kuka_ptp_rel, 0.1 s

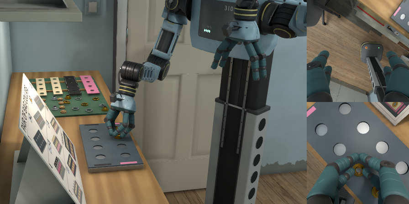R joints 12 10 -25 101 9 -82 102, 509 -111 902, 40 11 -91, 27 -96 0, 0, tips 19 -4 131, 19 9 130, -19 17 131, -19 -14 131. L joints 126 65 -110 109 108 -98 133, 431 290 1209, 0 0 -100, 0 -100 0, 112, tips 19 66 131, 19 -66 131, -19 -66 131, -19 66 131. Torso joints 816. Base. Camera 1382 870 1494, -69 -64 -34, -69 72 5

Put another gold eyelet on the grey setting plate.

R: SET_thumb({thumb_x 0.0, thumb_y -1.1, thumb_z -0.3})
